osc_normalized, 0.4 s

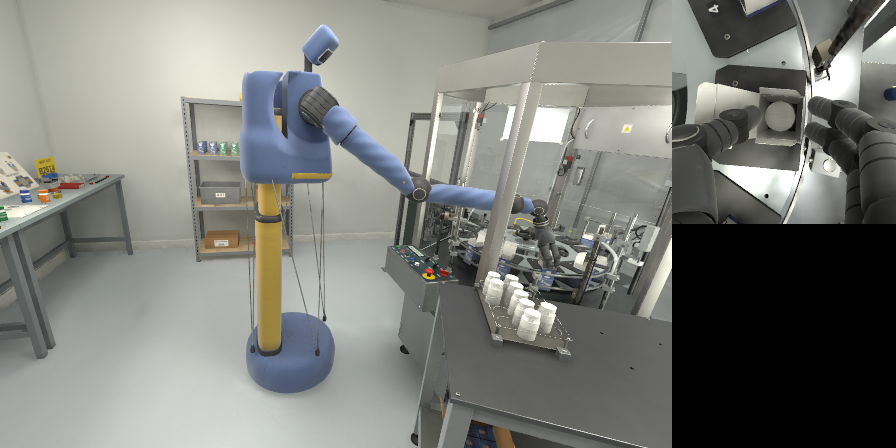R 1095 -608 66, 39 -16 -91, -47 -88 -5, 47, tips 0 -36 177, 15 34 178, -15 35 178. Base. Camera -188 -1588 614, 25 91 -32, 97 -24 6

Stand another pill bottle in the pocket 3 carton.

[-0.005, -0.018, 0.013, 0.000, 0.000, 0.000, 0.33, 0.000, 0.000, 0.000, 0.000, 0.000, 0.000, 0.000, 0.000, 0.000, 0.000, 0.000, 0.000]
